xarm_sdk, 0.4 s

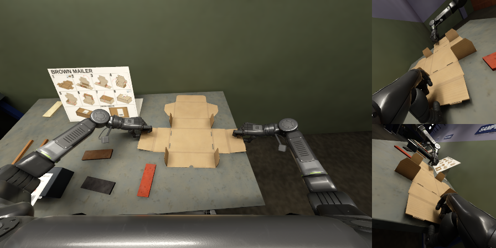R 424 -294 12, 9 31 -95, 27 91 33, 26, tips 17 19 106, 16 76 107, 6 43 74, -10 40 66, -22 39 60. L 437 225 36, 6 -25 -97, -23 94 -26, 26, tips 16 -18 106, 16 -75 108, 6 -44 74, -10 -40 66, -22 -39 60. Base. Head 0 52. Camera 78 0 617, 59 0 -80, 0 -100 0
right.set_servo_cartesian([423.7, -293.7, 12.0, 161.0, 0.0, 163.6])
right.set_gripper_position(230)
right.move_thumb(16.6, 18.5, 106.2)
right.move_index(16.2, 75.6, 107.5)
right.move_middle(6.3, 43.4, 74.2)
right.move_ring(-9.9, 39.9, 66.0)
right.move_little(-21.5, 39.1, 59.6)
left.set_servo_cartesian([437.2, 224.9, 36.3, -165.2, 0.0, -166.1])
left.set_gripper_position(232)
left.move_thumb(16.3, -18.2, 106.1)
left.move_index(16.2, -75.2, 108.0)
left.move_middle(6.0, -43.5, 74.2)
left.move_ring(-9.9, -40.3, 65.9)
left.move_little(-21.7, -38.8, 59.8)
base.move(0.0, 0.0, 0.0)
head.move(0.0, 52.0)

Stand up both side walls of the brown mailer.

right.set_servo_cartesian([423.8, -293.4, 11.7, 161.0, 0.0, 163.6])
right.set_gripper_position(228)
right.move_thumb(16.5, 18.3, 106.2)
right.move_index(15.5, 75.8, 107.4)
right.move_middle(6.3, 43.5, 73.9)
right.move_ring(-9.9, 40.1, 65.7)
right.move_little(-21.3, 39.1, 59.6)
left.set_servo_cartesian([439.1, 235.1, 10.4, -161.1, 0.0, -166.1])
left.move_thumb(16.2, -18.1, 106.0)
left.move_index(16.5, -75.8, 107.8)
left.move_middle(6.0, -43.5, 74.3)
left.move_ring(-9.9, -40.4, 66.3)
left.move_little(-21.0, -38.9, 59.8)
base.move(0.0, -0.1, 0.0)
head.move(-0.1, 51.9)
